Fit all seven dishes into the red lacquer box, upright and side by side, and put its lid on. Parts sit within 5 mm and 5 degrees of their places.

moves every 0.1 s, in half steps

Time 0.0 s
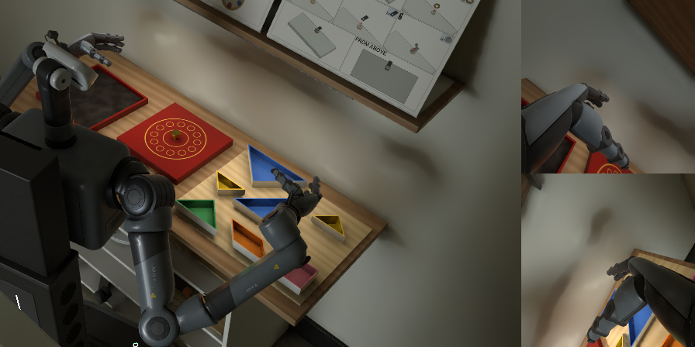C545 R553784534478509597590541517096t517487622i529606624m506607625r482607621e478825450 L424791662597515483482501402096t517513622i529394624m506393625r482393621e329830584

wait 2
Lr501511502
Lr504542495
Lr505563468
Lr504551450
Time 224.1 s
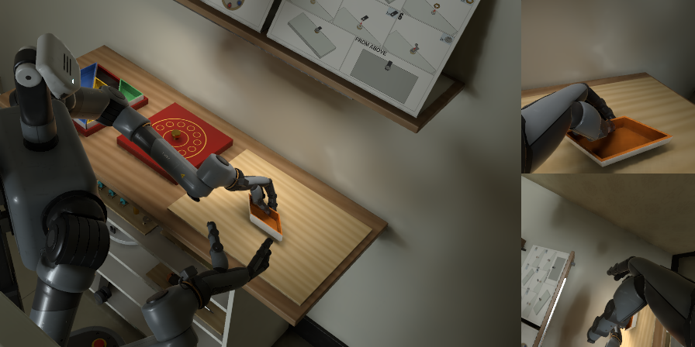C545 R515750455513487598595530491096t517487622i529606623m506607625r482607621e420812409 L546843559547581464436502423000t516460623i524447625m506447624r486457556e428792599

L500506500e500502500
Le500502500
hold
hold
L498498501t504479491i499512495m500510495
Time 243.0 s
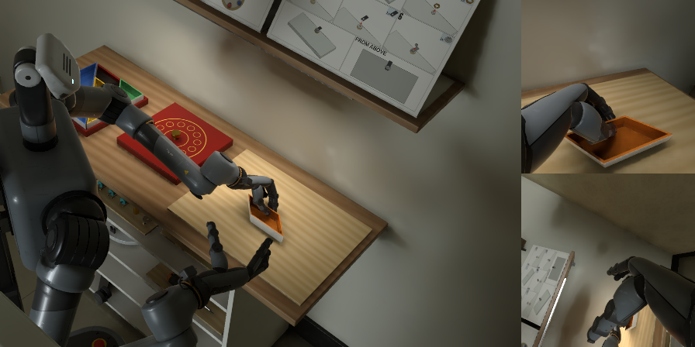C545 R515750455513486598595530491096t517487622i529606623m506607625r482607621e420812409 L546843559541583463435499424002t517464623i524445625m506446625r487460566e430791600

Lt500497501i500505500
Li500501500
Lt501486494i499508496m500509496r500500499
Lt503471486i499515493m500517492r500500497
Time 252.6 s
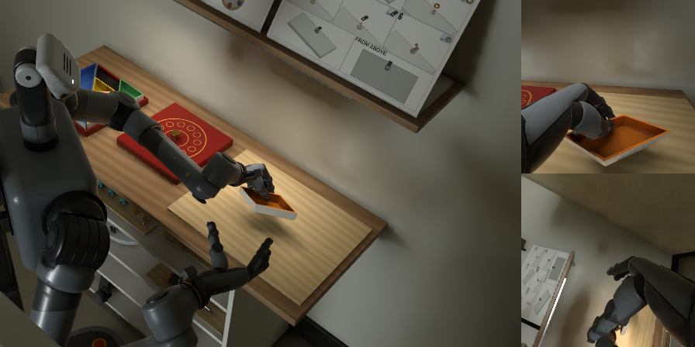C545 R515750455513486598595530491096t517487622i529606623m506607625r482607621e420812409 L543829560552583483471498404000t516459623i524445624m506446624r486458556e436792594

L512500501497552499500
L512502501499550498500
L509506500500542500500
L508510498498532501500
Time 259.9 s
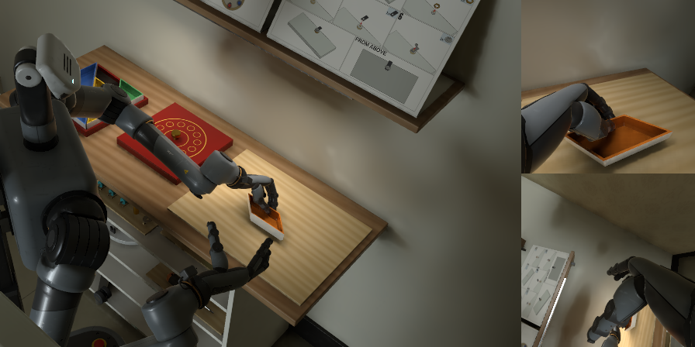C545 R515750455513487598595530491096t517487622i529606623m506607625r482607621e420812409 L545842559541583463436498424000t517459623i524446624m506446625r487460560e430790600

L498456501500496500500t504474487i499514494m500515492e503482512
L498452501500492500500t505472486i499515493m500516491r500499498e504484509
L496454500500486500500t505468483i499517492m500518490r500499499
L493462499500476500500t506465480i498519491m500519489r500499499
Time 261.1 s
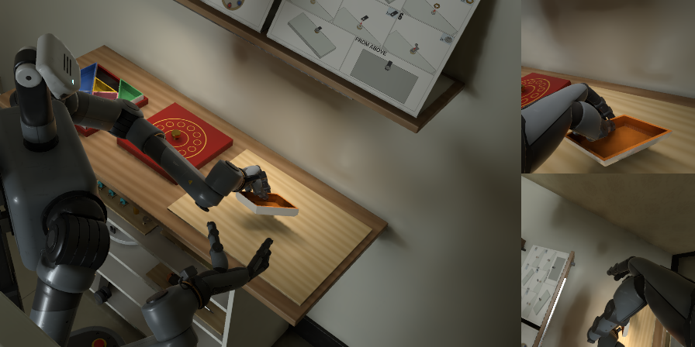C545 R515750455513487598595530491096t517487622i529606623m506607625r482607621e420812409 L540830560555583497498497400000t517459623i524446624m506446625r486457556e440794588

L496512500501482502500
L497508499500492500500
L498506501
hold
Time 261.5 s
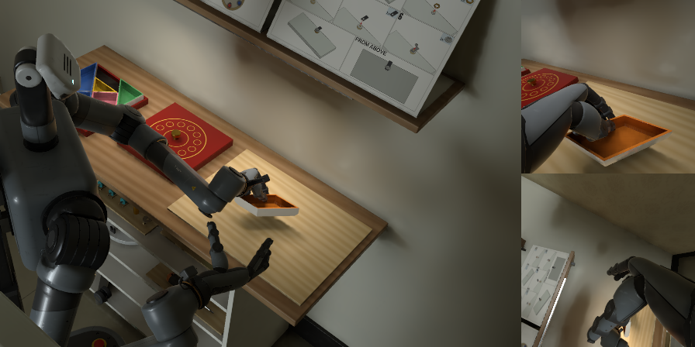C545 R515750455513487598595530491096t517487622i529606623m506607625r482607621e420812409 L540832561555584502507498400000t517459623i524446624m506446625r486457556e441796585

hold
hold
L499504498
L499510498502500499500
L500522500506502499500
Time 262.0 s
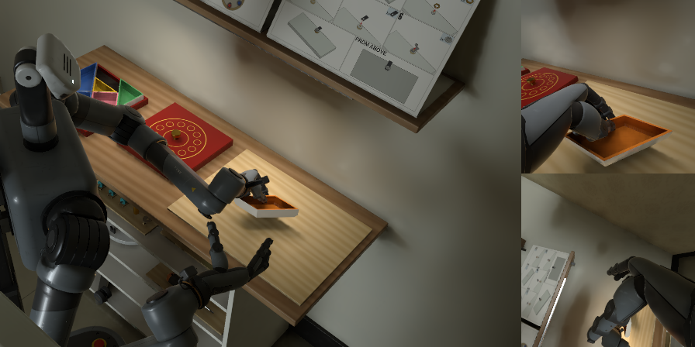C545 R515750455513486598595530491096t517487622i529606623m506607625r482607621e420812409 L540833561555583502507498400000t517459623i524446624m506446625r486457556e441796585

L502530499508502498500
L502534499507502497500
L500534500507502497500e500504496
L499528498e501502497
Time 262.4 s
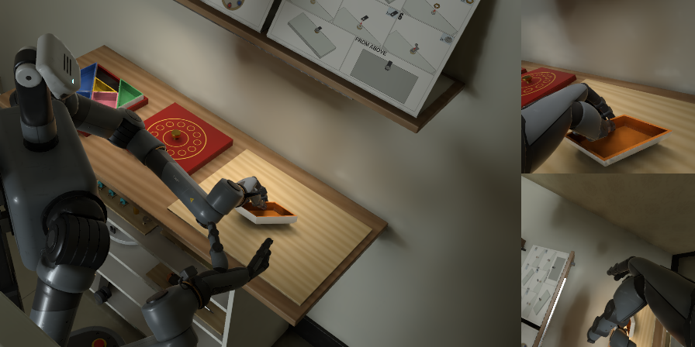C545 R515750455513486598595530491096t517487622i529606623m506607625r482607621e420812409 L540841561556582506505504400000t517459623i524446624m506446625r486457556e441798583

L499520498
L500512500
L500508500
hold
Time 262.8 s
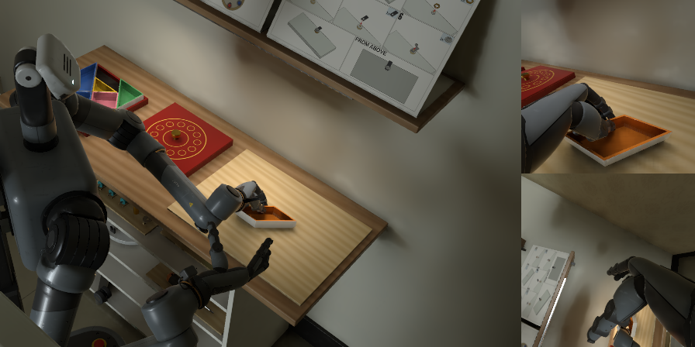C545 R515750455513486598595530491096t517487622i529606623m506607625r482607621e420812409 L540844561557582507505505400000t517459623i524446624m506447625r486457556e441798582

hold
hold
L500498500t503480492i499511496m500511495
L498494501t501500500i500501500m500501500
L500494500502500499500t500501500i500499500m500499500
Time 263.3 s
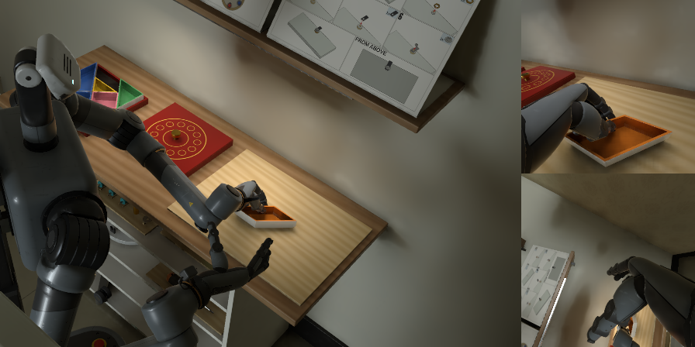C545 R515750455513486598595530491096t517487622i529606623m506607625r482607621e420812409 L540843561556582507505505400000t517462623i524445625m506446625r486457556e441798583

L500496500t500501500i500498500m500498500
Lt500500499i500498499m500498499
Lt500501499i500497499m500498499
Lt500508500i501491500m500491500r500501504
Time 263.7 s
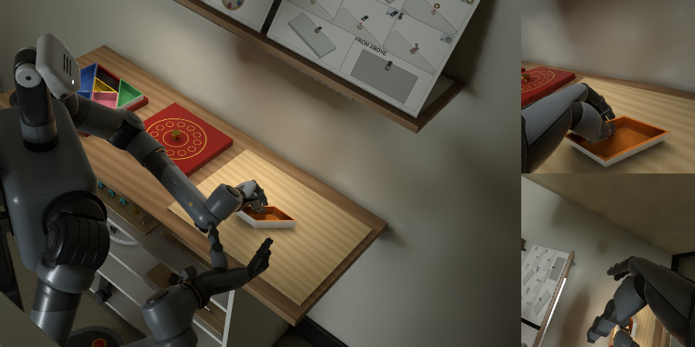C545 R515750455513486598595530491096t517487622i529606623m506607625r482607621e420812409 L540843560557582507505505400004t517463623i525442624m506443624r486457556e441798583

L500496500t500509500r500501505
L500484500498500501500t500507501i500495501r500501505
L498470501m500498500r500501505
L498464501496498502500r500501505
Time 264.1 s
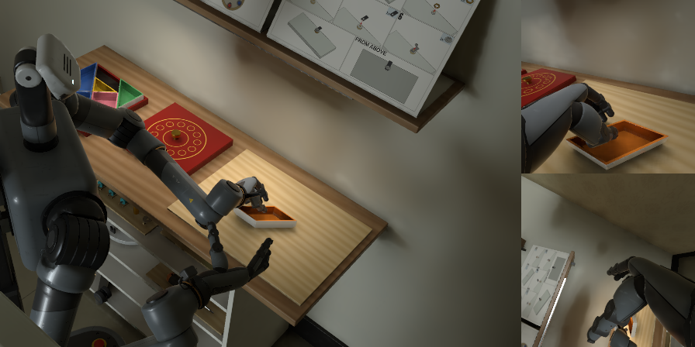C545 R515750455513486598595530491096t517487622i529606623m506607625r482607621e420812409 L540838561556582506505504400020t517471624i525435625m506435625r487459563e441797583

L500468500492498502500r500501504
L501476502492498502500e502490508
L499486503492498502500r500500501
L499496503
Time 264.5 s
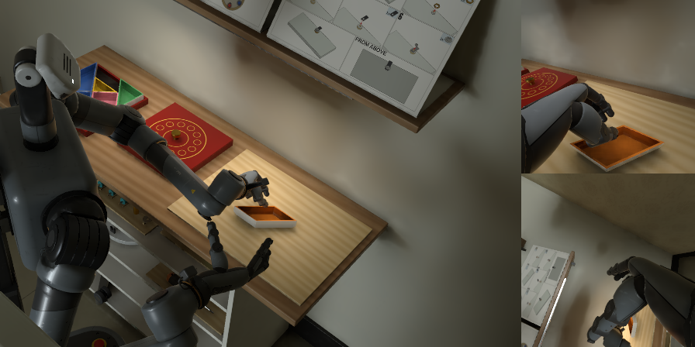C545 R515750455513486598595530491096t517487622i529606623m506607625r482607621e420812409 L540834561555583502507498400020t517472624i525435625m506435625r487460566e441796585

L498504501496500502500
L499504498498500501500
hold
L500500500
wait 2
L500504500
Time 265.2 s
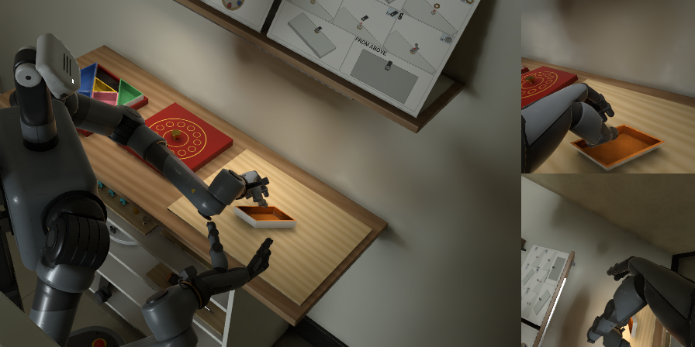C545 R515750455513486598595530491096t517487622i529606623m506607625r482607621e420812409 L540835561555584501507497400020t517472624i525435625m506435625r487460566e441796585

L500510500
L500520500
L500528500
L500532500
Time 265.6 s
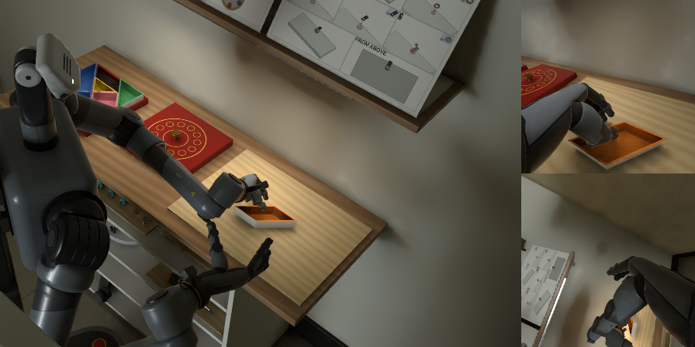C545 R515750455513486598595530491096t517487622i529606623m506607625r482607621e420812409 L540839561555584502507497400020t517472624i525435625m506435625r487460566e440797584

L502530499502500499500
L500524500
L500514500
L500506500
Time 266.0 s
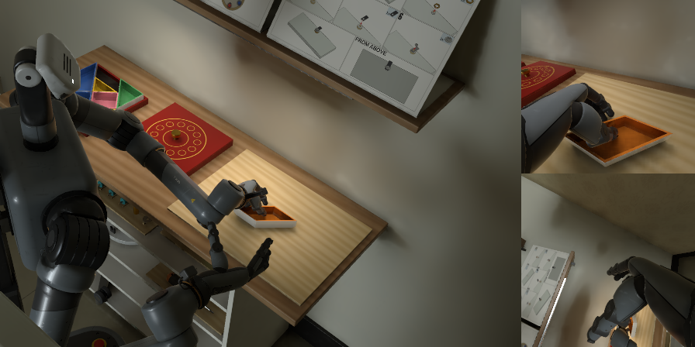C545 R515750455513486598595530491096t517487622i529606623m506607625r482607621e420812409 L540843561555583502507498400020t517472624i525435625m506435625r487460566e440799582

Lr500500501
hold
hold
Lt500494500i499505500m500505500
hold
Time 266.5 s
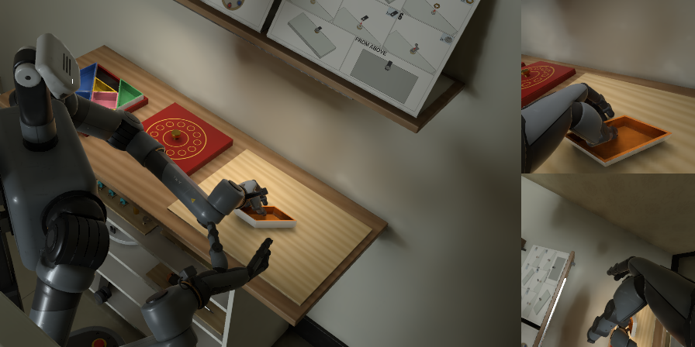C545 R515750455513486598595530491096t517487622i529606623m506607625r482607621e420812409 L540843561555584502507498400015t517469624i525437625m506438625r487460566e440799582

Lt500494500i499506500m500505500
Lt500495500i499506500m500506500
Lt500495500i499506500m500505500
Lt500495500i499506500m500506500
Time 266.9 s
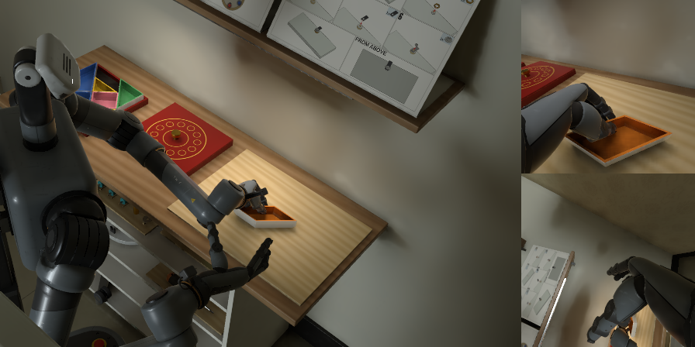C545 R515750455513486598595530491096t517487622i529606623m506607625r482607621e420812409 L540843561555584502507498400002t517463624i524444625m506444625r487460566e440799582

Lt500495500i500505500m500505500
Lt501492497i500505498m500504498
Lt503477489i499513494m500511493r500500498
Lt505464479i498520489m500517488r500500497
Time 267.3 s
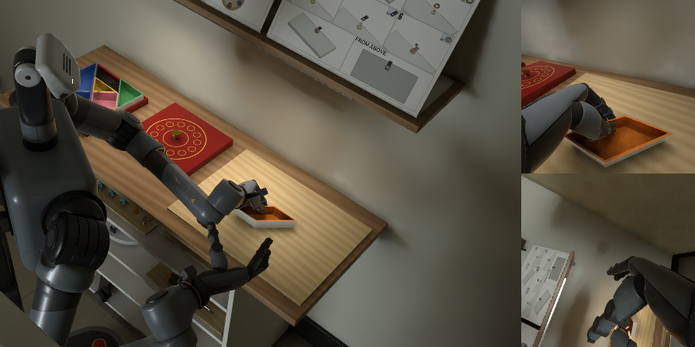C545 R515750455513486598595530491096t517487622i529606623m506607625r482607621e420812409 L540844561555584502507498400000t517461623i524446625m506447624r487459565e440799582

L500500500t506461477i498521489m500518488r500500497
L500494500m500518489r500500497
L500482500t506464480i498520490m500516490r500500497e505492506
L500466500t505471486i499516493m500513493r500500497e507488510
